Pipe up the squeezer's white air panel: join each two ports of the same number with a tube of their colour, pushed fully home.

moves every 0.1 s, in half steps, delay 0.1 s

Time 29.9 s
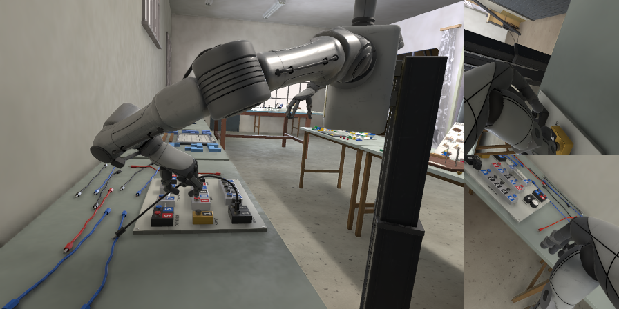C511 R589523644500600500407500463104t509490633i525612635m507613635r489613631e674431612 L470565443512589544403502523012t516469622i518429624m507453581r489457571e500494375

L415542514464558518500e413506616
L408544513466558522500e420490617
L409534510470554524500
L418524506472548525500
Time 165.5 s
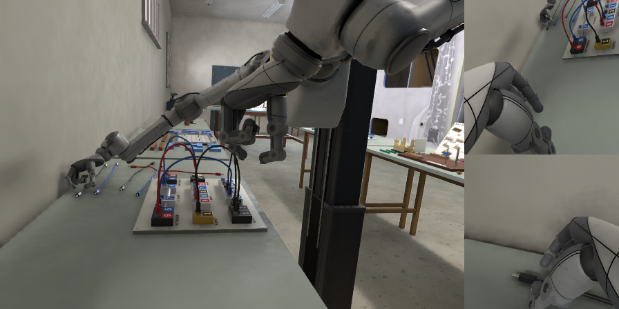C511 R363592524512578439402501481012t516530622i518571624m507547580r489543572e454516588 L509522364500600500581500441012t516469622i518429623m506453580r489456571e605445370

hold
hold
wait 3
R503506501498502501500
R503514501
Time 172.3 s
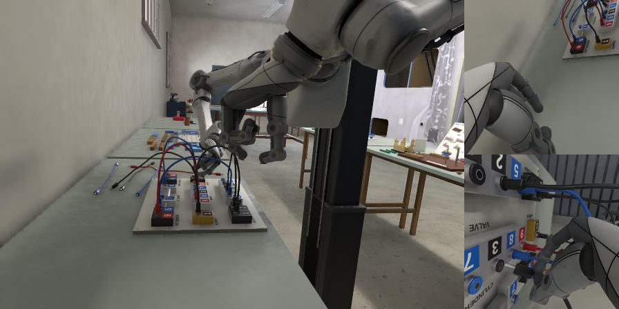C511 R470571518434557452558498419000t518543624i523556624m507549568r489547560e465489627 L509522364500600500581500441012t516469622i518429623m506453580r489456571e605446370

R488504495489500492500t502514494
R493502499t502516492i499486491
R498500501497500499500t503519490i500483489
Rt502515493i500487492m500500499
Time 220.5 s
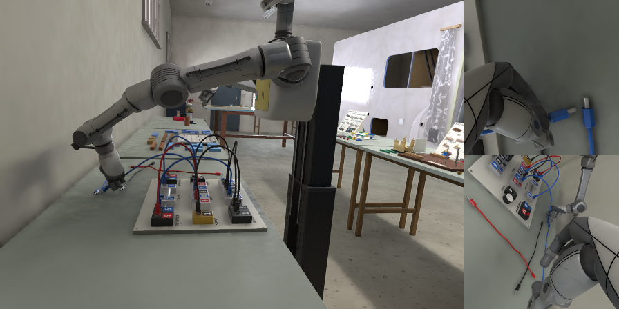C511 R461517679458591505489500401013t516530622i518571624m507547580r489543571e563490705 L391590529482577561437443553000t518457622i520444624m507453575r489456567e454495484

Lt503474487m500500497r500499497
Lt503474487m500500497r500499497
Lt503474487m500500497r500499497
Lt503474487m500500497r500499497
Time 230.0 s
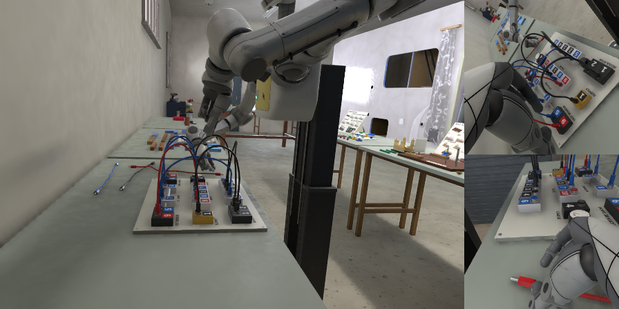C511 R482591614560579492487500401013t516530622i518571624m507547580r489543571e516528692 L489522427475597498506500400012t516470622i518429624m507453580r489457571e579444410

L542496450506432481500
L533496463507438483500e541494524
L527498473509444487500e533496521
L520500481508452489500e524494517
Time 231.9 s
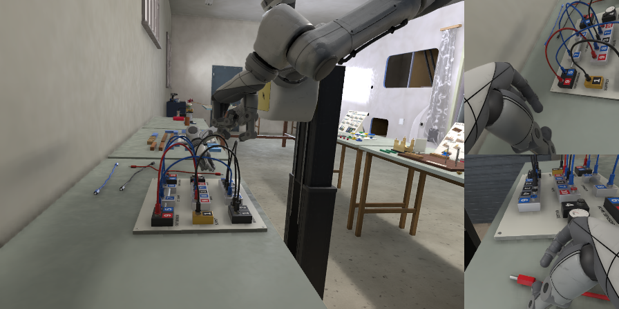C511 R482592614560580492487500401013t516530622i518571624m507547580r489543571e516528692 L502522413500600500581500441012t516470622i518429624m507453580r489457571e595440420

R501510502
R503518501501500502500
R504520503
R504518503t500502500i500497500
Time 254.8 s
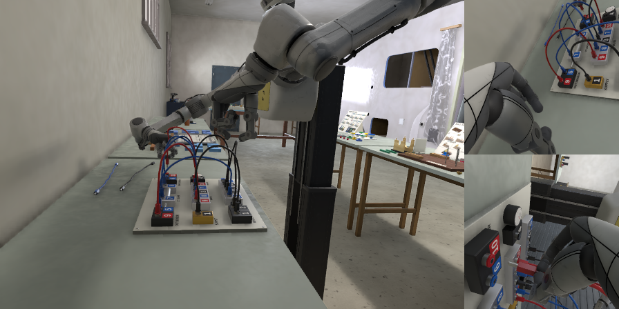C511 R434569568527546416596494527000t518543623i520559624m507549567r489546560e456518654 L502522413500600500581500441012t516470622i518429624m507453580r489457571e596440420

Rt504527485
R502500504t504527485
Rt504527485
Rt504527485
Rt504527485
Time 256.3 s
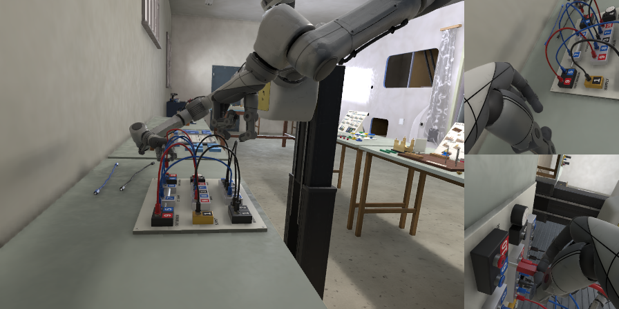C511 R434572568527541413596494527000t518543623i520559624m507549567r489546560e457521653 L502522413500600500581500441012t516470622i518429624m507453580r489457571e596440420

R503504501t504527485
R501504502t504527485
R501506502t504527485
R501506502t504527485
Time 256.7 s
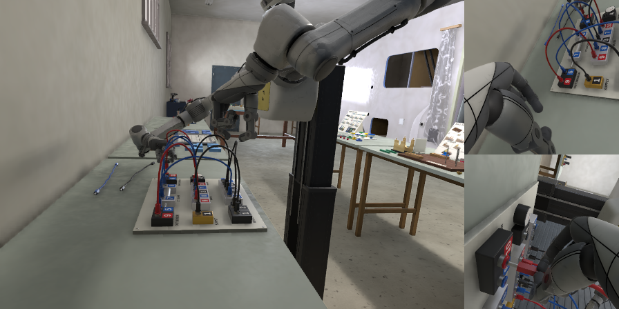C511 R434573568527539412596495528000t518543623i520559624m507549567r489546560e457522652 L502522413500600500581500441012t516470622i518429624m507453580r489457571e596440420

R502504504t504527486
Rt504527486
Rt504527485
Rt504527485
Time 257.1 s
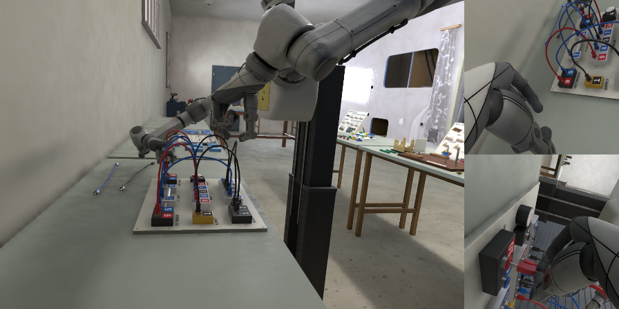C511 R434574568527539412596495528000t518543623i520559624m507549567r489546560e457523651 L502522413500600500581500441012t516470622i518429624m507453580r489457571e596440420

R503500501t504527485
R503504501t504527485
R501510502t504527486
R501512502t504527486
R503514501t504527485
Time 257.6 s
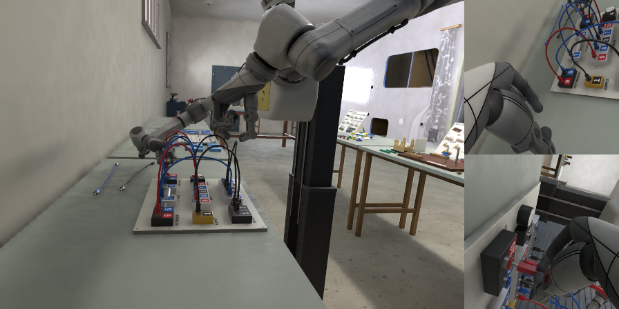C511 R434575568527539412596495528000t518543623i520559624m507549567r489546560e457523651 L502522413500600500581500441012t516470622i518429624m507453580r489457571e596439420

R504516503t504527485
R502518504t504527485
R502512504t504527486
Rt503527486
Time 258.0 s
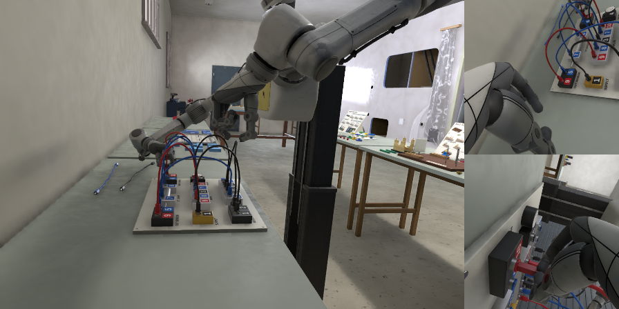C511 R434577568528538412596495528000t518543623i520559624m507549567r489546560e457524649 L503522413500600500581500441012t516470622i518429624m507453580r489457571e596439420

Rt503527486
Rt503527486
Rt503527486
R502506504t503527486
R502498504t503527486
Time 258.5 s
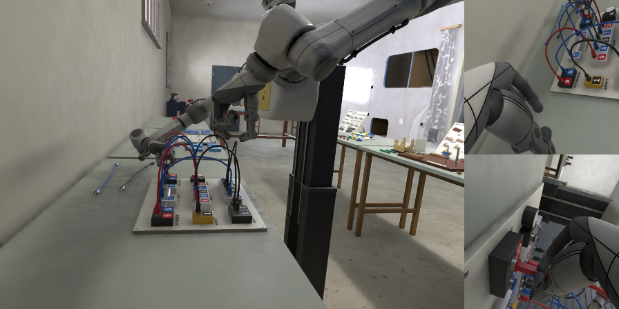C511 R434577568527539412596495528000t518543623i520559624m507549567r489546560e457524649 L503522413500600500581500441012t516470622i518429624m507453580r489457571e595439420

R502494504t503522489i504480487m500500502r500500501
Rt500506495i501494494m500499506r500499505
Rt499491499i499508499m500497509r500497508
Rt498488500i498512500m500499506r500499506
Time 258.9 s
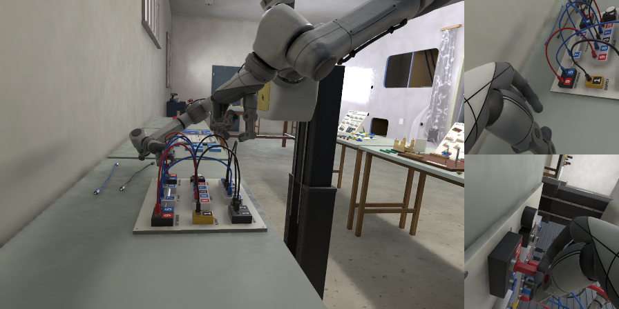C511 R434577568527539412596495527000t518543622i520559623m507548571r489545563e458524650 L502522413500600500581500441012t516470622i518429624m507453580r489457571e596440420

Rt498487501i498513501r500499506
Rt499493500i499506500m499500502
Rt500498500i500501500m499500504r500499503
hold
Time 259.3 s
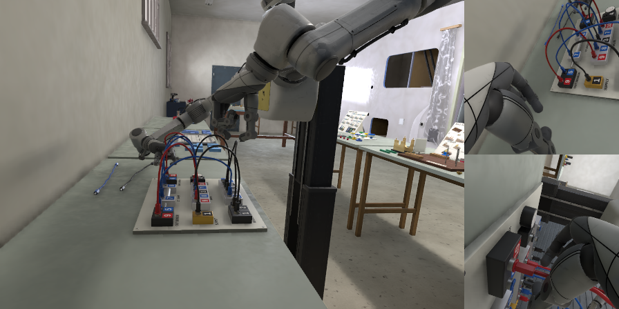C511 R434577568527539412596495528013t516530622i518572623m507546577r489544571e458524650 L502522413500600500581500441012t516470622i518429624m507453580r489457571e596439420

R496492515500502500500t500501500
R490484534500504500500
R479474551498516501500
R469468558496534500500
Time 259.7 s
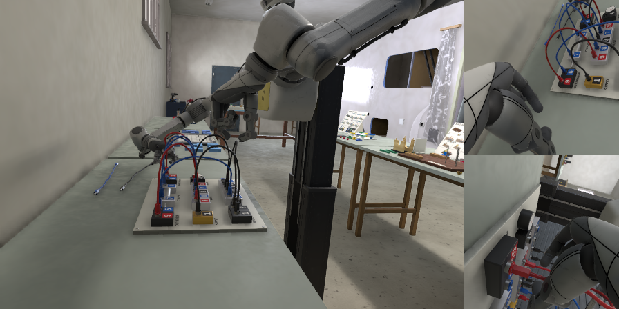C511 R432575573525539411597495525012t516531622i518571624m506547579r489543571e458523653 L502522413500600500581500441012t516470622i518429624m507453580r489457571e596439420

R464472545494552501500
R466480522492564502500
R470486499493570504500
R472490485495574503500
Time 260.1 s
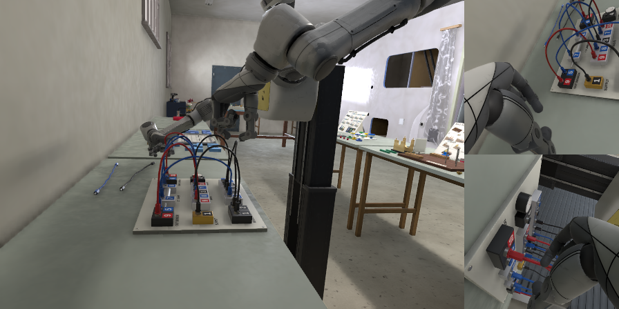C511 R422570579488536407599496485012t516531622i518571624m506547579r489543571e468522668 L502522413500600500581500441012t516470622i518429624m507453580r489457571e596440420

R472494480504574500500
R475496481513570495500
R478496484521566487500e523476536
R481496485527562478500
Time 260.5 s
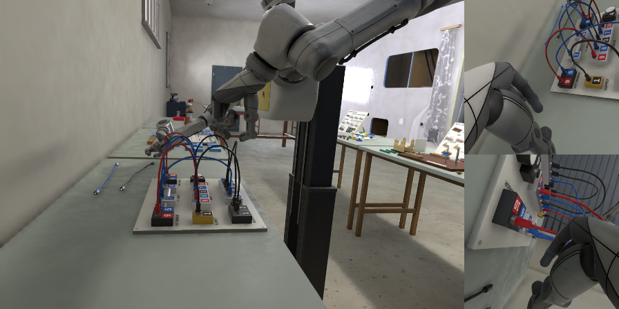C511 R415569576444542429578498438012t516531622i518571624m506547579r489543571e483525679 L503522413500600500581500441012t516470622i518429624m507453580r489457571e596440420

R482496487529556469500
R483498488530552462500
R485498492527546455500
R485498496524542450500
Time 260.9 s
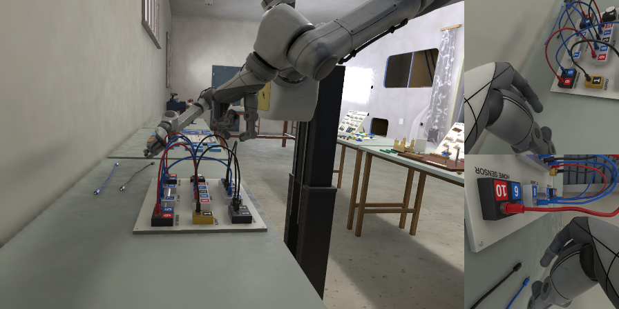C511 R410570575436569466546499411012t516531622i518571624m506547579r489543571e472506682 L502522413500600500581500441012t516470622i518429624m507453580r489457571e595440420

R485502501520540447500
R485502501519540444500
R484504499513540442500
R482504496509544442500e458464438
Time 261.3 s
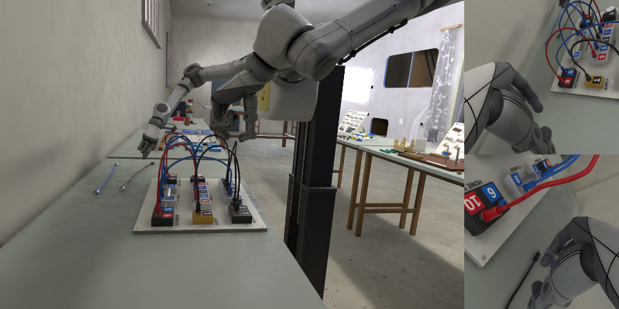C511 R407572575463593493517500401012t516531622i518571624m506547579r489543571e450478669 L502522413500600500581500441012t516470622i518429624m507453580r489457571e596440420

R482508491503548445500e466488446
R480510488499550449500e475500454
R480512483492552453500e483516466
R480512479487554457500
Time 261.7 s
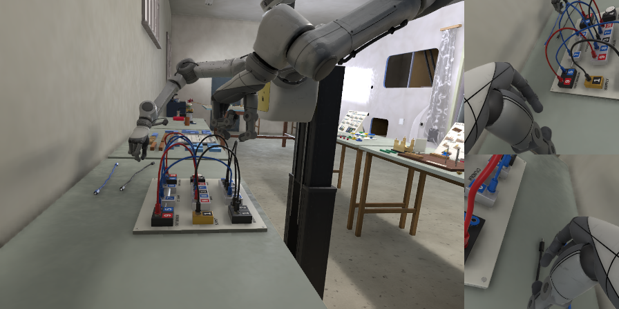C511 R404574573502600500481501402012t516531622i518571624m506547579r489543571e443473658 L502522413500600500581500441012t516470622i518429624m507453580r489457571e596440421

R483516475486558462500
R481514471482562469500
R484516468480564474500
R486518462478566480500
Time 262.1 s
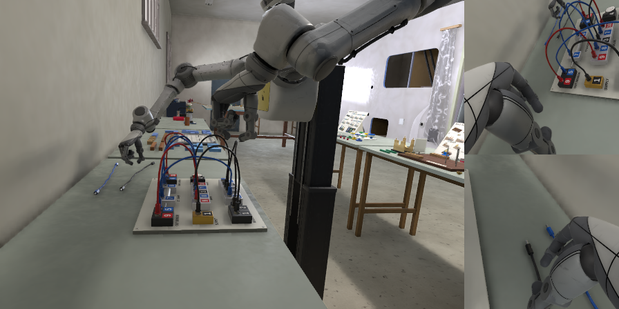C511 R400577566526595482440501420012t516531622i518571624m506547579r489543571e441478654 L502522413500600500581500441012t516470622i518429624m507453580r489457571e596440420

R487520462478566482500
R489522461478564487500
R493524463480558492500
R494526467479552495500
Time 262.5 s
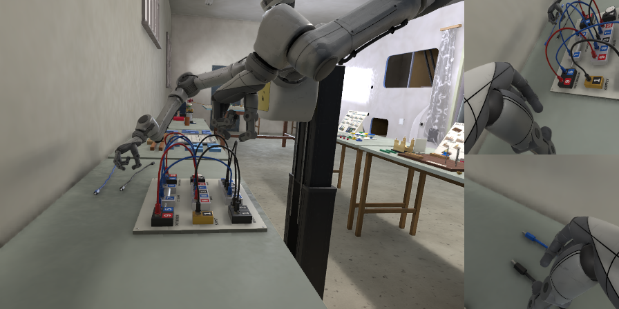C511 R397581556524586455410501456012t516531622i518571624m506547579r489543571e444490655 L502522413500600500581500441012t516470622i518429624m507453580r489457571e596440420

R495528471483544497500e532592497
R497532477487536500500e530584489
R498532483489526501500
R500532491492516502500
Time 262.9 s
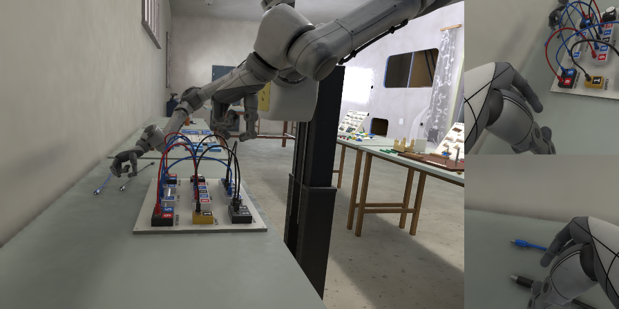C511 R395588549511580440401501484012t516531622i518571624m506547579r489543571e450508654 L502522413500600500581500441012t516470622i518429624m507453580r489457571e596440420

R501522497496508502500
hold
hold
R503500501
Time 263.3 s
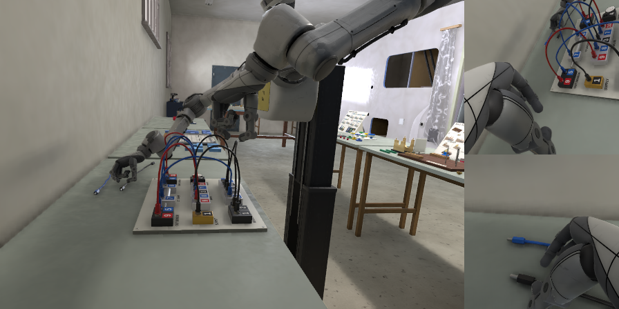C511 R394592548507578438401501489012t516531622i518571624m506547579r489543571e454516653 L502522413500600500581500441012t516470622i518429624m507453580r489457571e596440420

R504508500500502500500
R504516498500504500500
R504518498
R502518499501502502500t500502500i500498500
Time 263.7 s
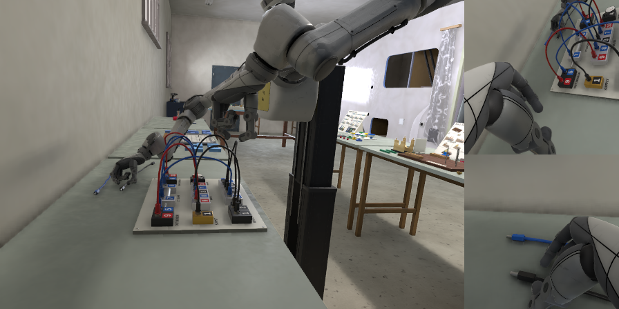C511 R395594548506578438400501491012t516531622i518571624m506547579r489543571e454518652 L502522413500600500581500441012t516470622i518429624m507453580r489457571e596440420

R502514499t500501500i500499500
R503512501t501507498i501493497m500500499r500500499
Rt500501500i500498500m500500501r501500500
R502502504t500503499i500497499r500501500
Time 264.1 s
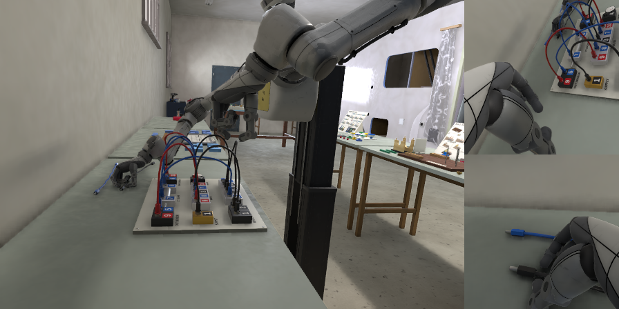C511 R395597547505579438400500491006t517534621i519568622m506546579r489543571e456522650 L502522413500600500581500441012t516470622i518429624m507453580r489457571e596440420

Rt500509498i501491497m500501498r500501497
Rt501517494i503484492m500500496r500500497
Rt502522492i504479489r500500497
Rt501516494i503485493m500500497r500500497
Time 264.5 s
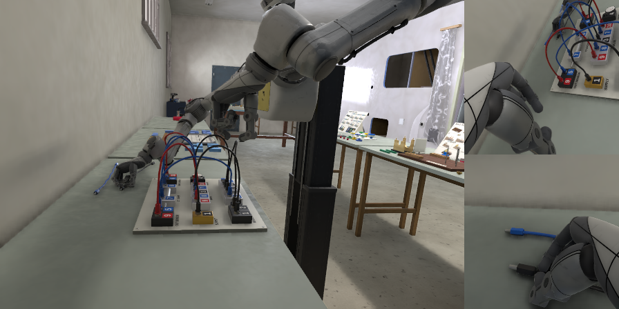C511 R395598547505579438400500492000t519543619i520560620m507547576r489544568e456522650 L502522413500600500581500441012t516470622i518429624m507453580r489457571e596440420

Rt500510497i501490496m500500497r500500497
Rt500506499i501494499m500500497r500500497
Rt500507498m500500497r500501497
Rt500508498i501493498m500500497r500501497
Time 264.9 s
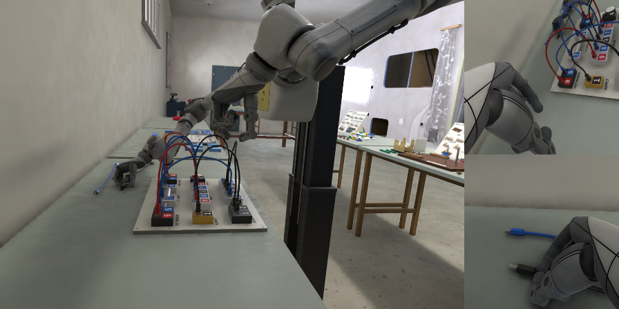C511 R395597547505579438400500492000t518543621i520559621m507546573r489544565e456522650 L502522413500600500581500441012t516470622i518429624m507453580r489457571e596440420

Rt500508497i501492497m500500497r500501497
R503492501t500509497i501491497m500501497
R507472501500494500500t501511496i502490496r500501498
R512450501502486499500t501510496i502492496e471442513
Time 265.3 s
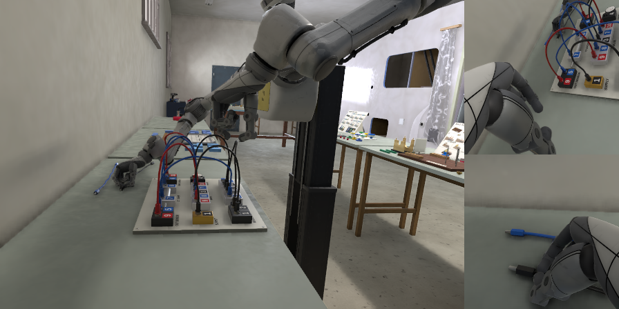C511 R395596547506579439400500491000t518542622i519559622m507547569r489545561e456522651 L502522413500600500581500441012t516470622i518429624m507453580r489457571e596440420

R520430499504474500500t501511496i502491496m500501499r500501499e459414516
R529416499505462502500t501513495i501489494e456396515
R537408497505450502500t502515493i502486492e456380511
R543404496508442503500t502518492i503483491
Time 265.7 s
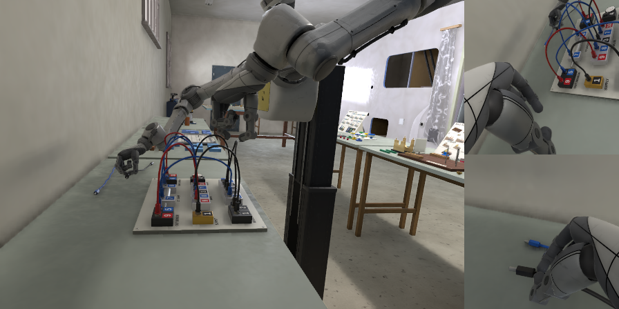C511 R400581547517581444405499470000t518543622i519559623m507548568r489546560e449506654 L502522413500600500581500441012t516470622i518429624m507453580r489457571e596440420

R547404496508438503500t502520490i504481489
R546408494508438503500t502523489i504479487
R548412494507438505500t503524488i505478486
R548414494507438505500t503524488
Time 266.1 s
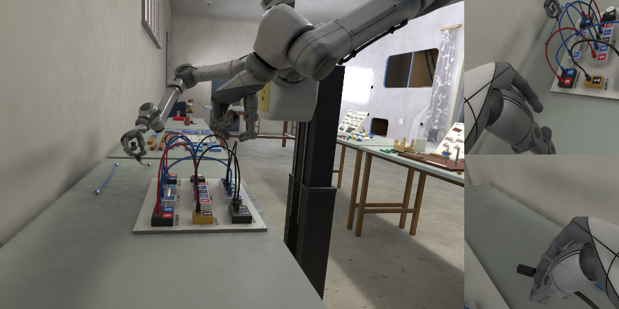C511 R411562546536585461427499432000t518543622i520558623m507548568r489546560e441479653 L502522413500600500581500441012t516470622i518429624m507453580r489457571e596440420

R553420494505436506500t503524487e485420461
R555424493506436508500t503525487i505478485e489434465
R560432494505438511500t503525487e491436460
R564436494505438511500t503525487e493438459
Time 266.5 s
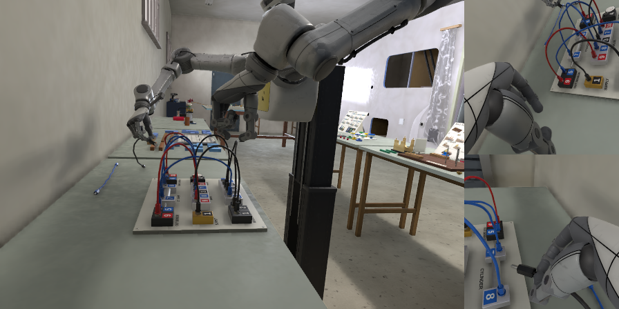C511 R422546545543589483464499407000t518543622i520558623m507548568r489546560e438461647 L502522413500600500581500441012t516470622i518429624m507453580r489457571e596440420

R570446496504440512500t503525487
R575454498503440514500t503525487
R582462499499440516500t503525487
R586470501497440517500t503525487
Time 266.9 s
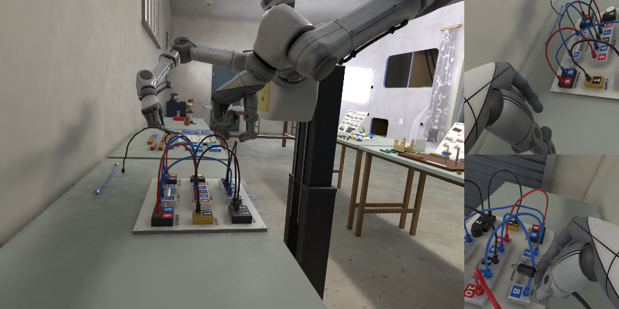C511 R437536544536593503507500400000t518543622i520558623m507548568r489546560e438449640 L502522413500600500581500441012t516470622i518429624m507453580r489457571e596440420

R592480505497442520500t503525487
R599490506493442521500t503525487
R605502508488442522500t503525487
R610514509486444521500t503525487
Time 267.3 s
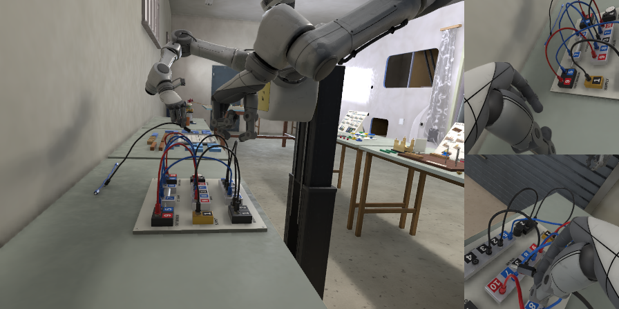C511 R456533545517598510548501412000t518543622i520558623m507548568r489546560e438442636 L502522413500600500581500441012t516470622i518429624m507453580r489457571e596440420

R611524511482446522500t503525487
R612530513480448522500t503525487
R608534515475450522500t503525487
R601538514470452520500t503525487
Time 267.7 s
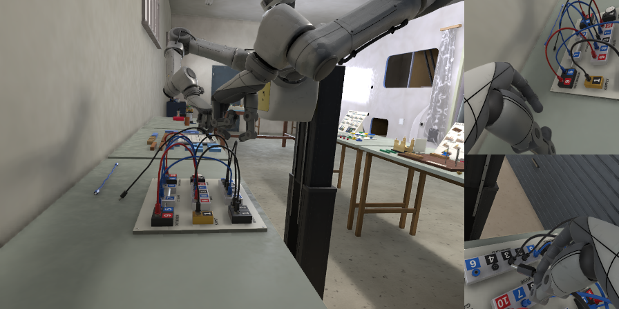C511 R478539547498600500578502438000t518543622i520558623m507548568r489546560e437441629 L502522413500600500581500441012t516470622i518429624m507453580r489457571e596440420

R592540514467454519500t503525487
R578542512463458519500t503525487
R558544509455464518500t503525487
R538546505452472515500t503525487
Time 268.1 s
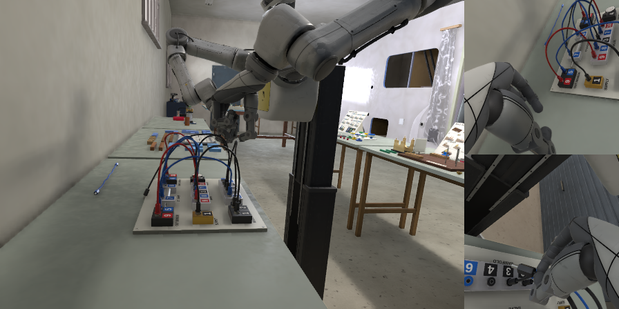C511 R496548548487595471594502466000t518543622i520558623m507548568r489546560e435444619 L502522413500600500581500441012t516470622i518429624m507453580r489457571e596440420

R515546504449482515500t503525487
R500548500451490514500t503525487e490558494
R493550499456494511500t502523489i504480487e493588530
R491554500464496509500t503525487i505478485e497606564
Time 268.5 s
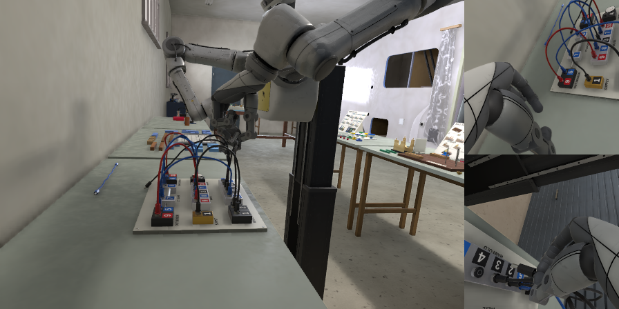C511 R498558546483576437597502477000t518543622i520558623m507548568r489546560e432455615 L502522413500600500581500441012t516470622i518429624m507453580r489457571e596440420

R492554502474498506500t503524488i505479486e504596561
R496550502482498505500t503522489i504481488e506574535 Le496504497
R500540500t502519491i504483490
R503526501t502520490i504482489
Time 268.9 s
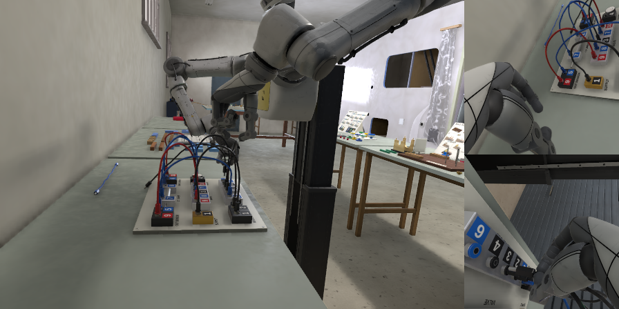C511 R496568545482562424598502479000t518543623i519558623m507548568r489546560e433475627 L502522413500600500581500441012t516470622i518429624m507453580r489457571e596439420

R503510501501500502500t502519490
Rt501514494i502487493m500501499
Rt501512495i502489495
Rt501512495
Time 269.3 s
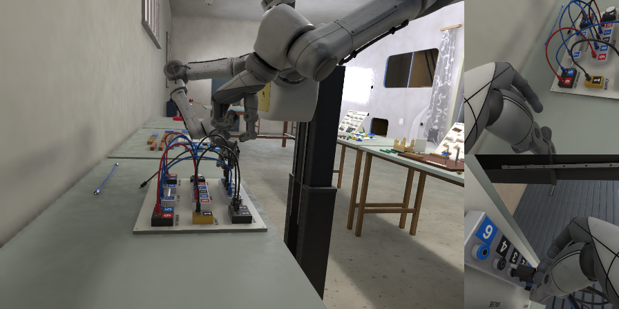C511 R497571545482562424598503479000t518543623i519558624m507549567r489546560e433479627 L502522413500600500581500441012t516470622i518429624m507453580r489457571e596440420

Rt501513494i502489494m500500501
Rt501513494i502488494
R503500501501500506500t501513494
R504502503504500512500t501513494
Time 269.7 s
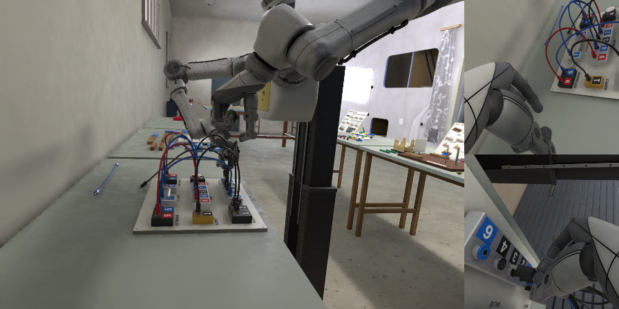C511 R496571545481562424598504479000t518543623i519558624m507549567r489546560e433478627 L502522413500600500581500441012t516470622i518429624m507453580r489457571e596440420

R506502508505500511500t502514494i503487493
R506504508505500509500t502517492i503485491e508522525
R504506504t502519490i503482489e505514509
R503506501500500504500t502515493i499486492e502510508
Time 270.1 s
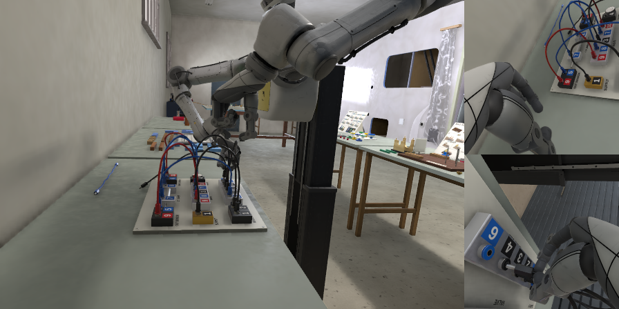C511 R497572546477564427597511479000t518544623i522558624m507549568r489546560e436485635 L502522413500600500581500441012t516470622i518429624m507453580r489457571e596440420

R501506502t501513494i500488493e502508504
R504504503t502514494
R501504502t501514494
R501506502t501514494
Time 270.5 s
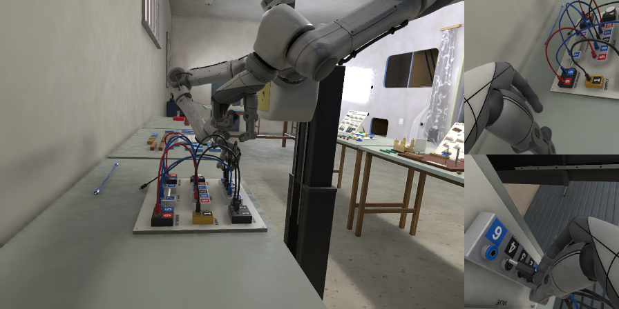C511 R497573546476563427597512479000t518543623i519558624m507549568r489546560e436486636 L502522413500600500581500441012t516470622i518429624m507453580r489457571e596440420

Rt501514494
R504502503t501514494
Rt501514494
Rt501514494
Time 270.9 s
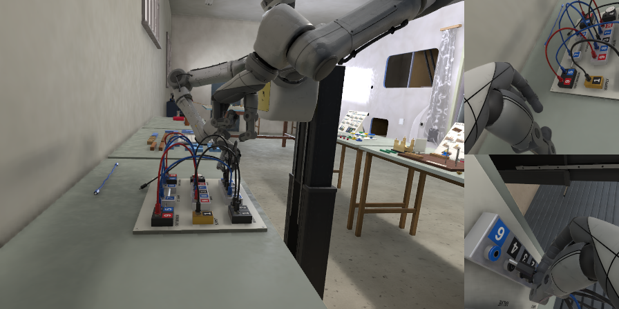C511 R497574546476563427597512479000t518543623i519558624m507549568r489546560e436488636 L502522413500600500581500441012t516470622i518429624m507453580r489457571e596440420

Rt501514494
R501494502t501514494
R501486502t501514494
R503484501t501514494
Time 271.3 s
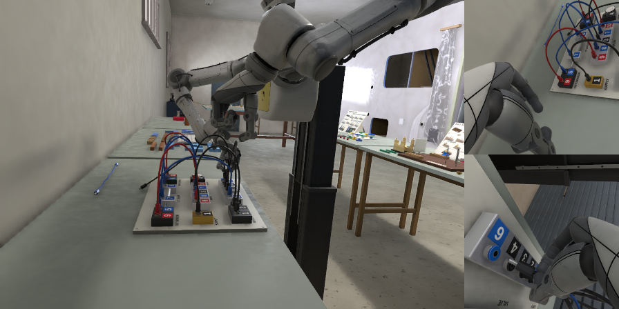C511 R497574546476563427597512479000t518543623i519558624m507549568r489546560e436487636 L502522413500600500581500441012t516470622i518429624m507453580r489457571e596440420

R504490503t501514494
Rt501514494
Rt501514494
Rt501514494
R502498499t501514494
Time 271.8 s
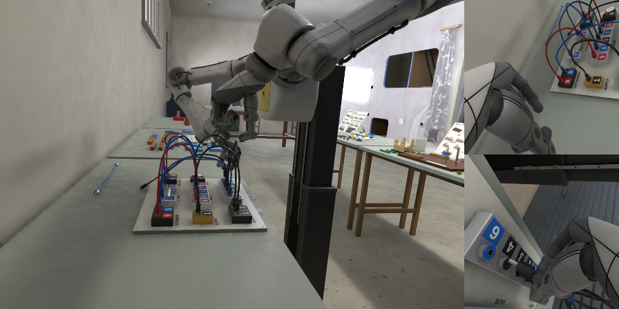C511 R497572546476563427597512479000t518543623i519558624m507549568r489546560e436485636 L502522413500600500581500441012t516470622i518429624m507453580r489457571e596440420

R500498491502500499500t501514494
R499498485504500498500t501514494
R499498485t501514494
R499498489501500497500t501514494
